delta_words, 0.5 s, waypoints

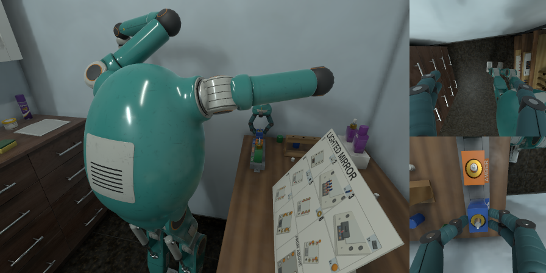R 264 467 991, 0 100 3, -97 0 26, 32, tips 0 -24 145, 12 25 146, -12 25 146. L -375 240 1103, 0 100 0, 91 0 -42, 126, tips 0 75 145, 12 -74 147, -12 -74 147. Base. Camera 559, -1 45 90, 100 3 0

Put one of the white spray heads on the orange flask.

R right 0 cw 1 open 11t500494500i500504500m500504500 L up 1 tipaway 0 B500500500
